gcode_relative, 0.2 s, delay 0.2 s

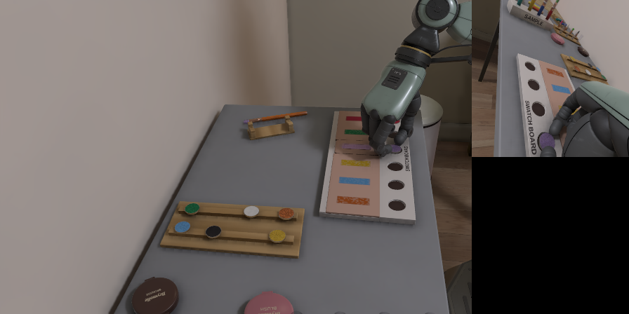R 442 42 12, 0 0 -100, 64 77 0, 9, tips 22 36 129, 24 74 131, 8 53 78, -13 50 69. Base. Camera 546 811 548, 21 -79 -58, -98 -19 -11

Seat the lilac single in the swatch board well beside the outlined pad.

G91 G1 X0.0 Y0.0 Z0.0 A0.0 B0.0 C0.0 S11.3
M100 (thumb) 0.0 -1.3 0.6
M100 (index) -0.1 1.1 0.2
